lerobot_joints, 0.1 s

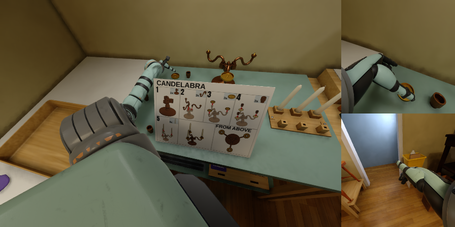R joints -34 47 46 102 58 -46 92, 279 -708 162, 74 6 -67, 8 -100 0, 0, tips 54 81 67, 19 68 88, 4 70 94. L joints 10 41 30 75 34 -47 88, 488 684 91, 76 -8 -64, -10 -99 0, 56, tips 13 8 104, 13 -86 105, 5 -37 62. Torso joints 242. Base. Head 54 50. Camera 101 62 598, 28 52 -81, 80 -59 -10
{"right_j1.pos": -34.4, "right_j2.pos": 46.7, "right_j3.pos": 46.4, "right_j4.pos": 101.8, "right_j5.pos": 58.1, "right_j6.pos": -45.6, "right_j7.pos": 92.5, "right_grip.pos": 0, "right_thumb_x.pos": 54.4, "right_thumb_y.pos": 80.5, "right_thumb_z.pos": 67.3, "right_index_x.pos": 19.0, "right_index_y.pos": 67.9, "right_index_z.pos": 88.1, "right_middle_x.pos": 4.2, "right_middle_y.pos": 70.4, "right_middle_z.pos": 93.7, "left_j1.pos": 9.9, "left_j2.pos": 40.8, "left_j3.pos": 30.1, "left_j4.pos": 74.6, "left_j5.pos": 34.5, "left_j6.pos": -46.7, "left_j7.pos": 88.5, "left_grip.pos": 70, "left_thumb_x.pos": 12.5, "left_thumb_y.pos": 7.7, "left_thumb_z.pos": 104.1, "left_index_x.pos": 12.8, "left_index_y.pos": -86.1, "left_index_z.pos": 104.8, "left_middle_x.pos": 5.3, "left_middle_y.pos": -36.6, "left_middle_z.pos": 62.2, "t1.pos": 241.8, "forward.pos": 0.0, "left.pos": 0.0, "turn_left.pos": 0.0, "pan.pos": 54.0, "tilt.pos": 50.0}

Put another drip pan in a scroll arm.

{"right_j1.pos": -34.3, "right_j2.pos": 46.7, "right_j3.pos": 46.3, "right_j4.pos": 101.7, "right_j5.pos": 58.0, "right_j6.pos": -45.6, "right_j7.pos": 92.5, "right_grip.pos": 0, "right_thumb_x.pos": 54.0, "right_thumb_y.pos": 80.8, "right_thumb_z.pos": 67.1, "right_index_x.pos": 19.1, "right_index_y.pos": 68.0, "right_index_z.pos": 88.1, "right_middle_x.pos": 4.3, "right_middle_y.pos": 70.1, "right_middle_z.pos": 93.8, "left_j1.pos": 10.5, "left_j2.pos": 38.9, "left_j3.pos": 29.3, "left_j4.pos": 70.4, "left_j5.pos": 31.0, "left_j6.pos": -40.8, "left_j7.pos": 86.6, "left_grip.pos": 70, "left_thumb_x.pos": 12.5, "left_thumb_y.pos": 7.3, "left_thumb_z.pos": 104.1, "left_index_x.pos": 12.8, "left_index_y.pos": -86.2, "left_index_z.pos": 105.0, "left_middle_x.pos": 5.3, "left_middle_y.pos": -36.6, "left_middle_z.pos": 62.3, "t1.pos": 241.8, "forward.pos": 0.0, "left.pos": 0.0, "turn_left.pos": 0.0, "pan.pos": 53.9, "tilt.pos": 50.0}
